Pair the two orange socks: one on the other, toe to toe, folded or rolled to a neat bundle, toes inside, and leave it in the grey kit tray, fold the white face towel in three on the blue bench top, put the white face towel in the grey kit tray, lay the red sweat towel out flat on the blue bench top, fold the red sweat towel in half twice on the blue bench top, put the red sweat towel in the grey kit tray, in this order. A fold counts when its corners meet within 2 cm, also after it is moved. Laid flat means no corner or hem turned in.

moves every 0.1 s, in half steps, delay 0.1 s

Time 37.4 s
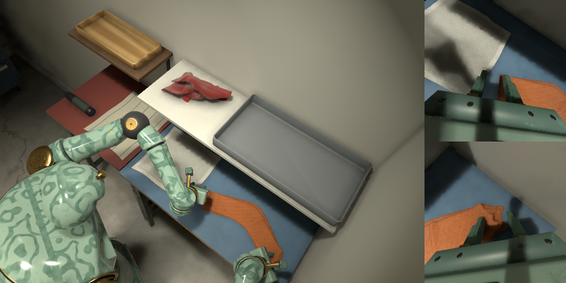C557 R575789309559577525532507405048e510745230 L504776376524577559595494469036e449706396

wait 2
R500500500
R502502500
R502502500
R502504500
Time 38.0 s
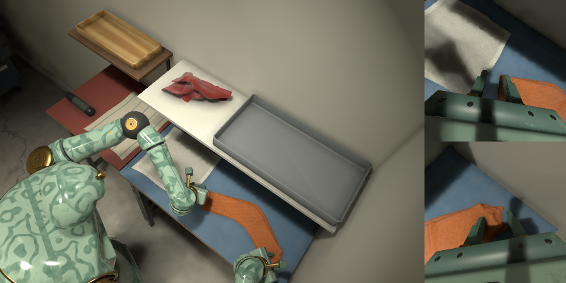C557 R575790309559576526532507406048e510746230 L503776376524577559595494469036e449706396

R502504500
hold
R500504504500500500484
R499504510
R496504516500500500478
R494504515
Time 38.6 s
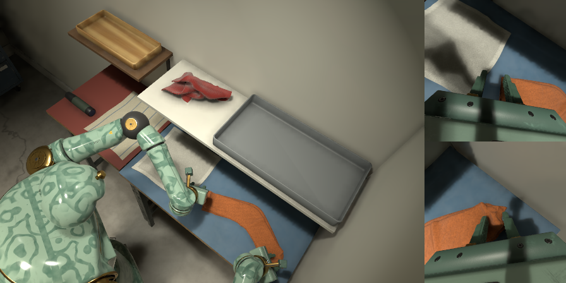C557 R575789310559576526532507406020e511746232 L503776376524577559595494469036e449706396

R494506515498500502492
R492506517498500502492
R495506513500500500495
R497508508
